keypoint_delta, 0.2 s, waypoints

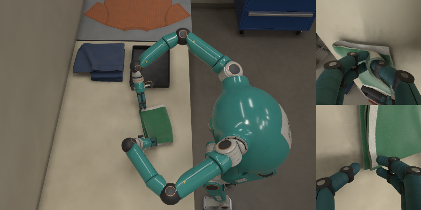R -90 1611 1150, 12 87 -49, 17 -50 -85, 26, tips 0 -22 145, 12 21 146, -12 21 147. L -30 1611 912, 45 75 49, -89 44 14, 0, tips 0 8 146, 12 -7 147, -12 -7 148. Base. Camera 1651, 0 81 58, 100 0 0

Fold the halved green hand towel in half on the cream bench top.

R499500500501497496500501504t500500500i500500500m500501500 L502500500496502500504498499t500495496i500503498m500504497 B500500500
